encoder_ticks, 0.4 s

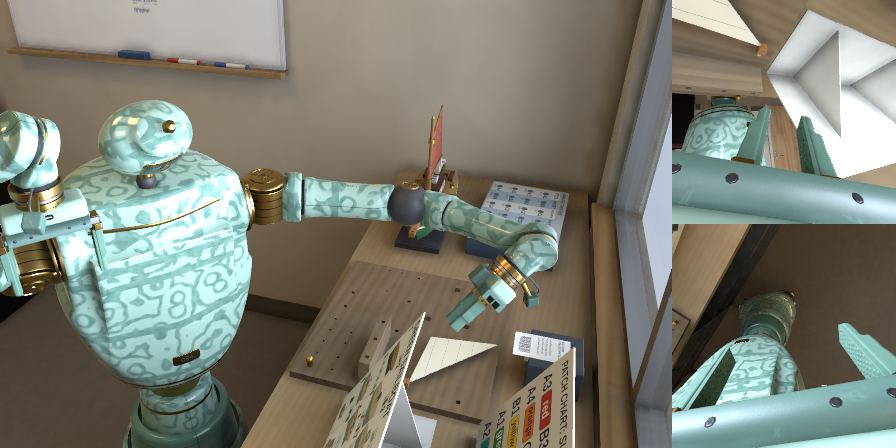R joints 148 47 -86 112 -97 144 -160, 303 -199 1279, 0 0 -100, 0 -100 0, 110. L joints 93 60 -80 48 -109 145 -11, 488 441 1037, -19 -71 -67, 81 -51 30, 30. Torso joints 305. Base. Camera 1168 -246 1800, -74 45 -50, 53 85 -1
3737,2580,1065,3327,943,3682,224,110,3105,2732,1138,2592,808,3702,1928,30,305,0,0,2048

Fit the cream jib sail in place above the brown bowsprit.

3737,2580,1065,3327,943,3682,224,110,3065,2643,1033,2595,746,3712,1863,30,305,0,0,2048
